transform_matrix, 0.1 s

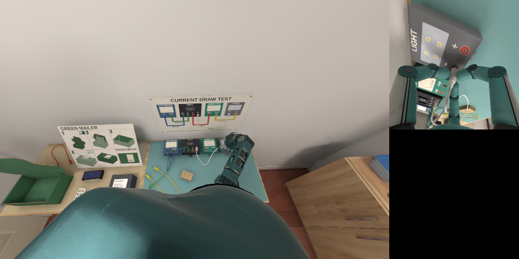R 551 77 53, -8 25 -96, -90 -43 -4, 17, tips 0 -18 136, 12 7 134, -17 10 136. Base. Head 31 54. Camera 92 38 847, 50 30 -81, 52 -85 0
matrix: 0.423 -0.903 -0.078 0.551 -0.868 -0.429 0.250 0.077 -0.260 -0.038 -0.965 0.053; gripper: 0.017; thumb: 0.000 -0.018 0.136; index: 0.012 0.007 0.134; middle: -0.017 0.010 0.136
base: 0.000 0.000 0.000
head: 0.549 0.949

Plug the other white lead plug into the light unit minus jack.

matrix: 0.422 -0.898 -0.124 0.551 -0.896 -0.434 0.092 0.077 -0.137 0.072 -0.988 0.054; gripper: 0.013; thumb: 0.000 -0.012 0.136; index: 0.010 0.006 0.136; middle: -0.014 0.008 0.137
head: 0.548 0.949
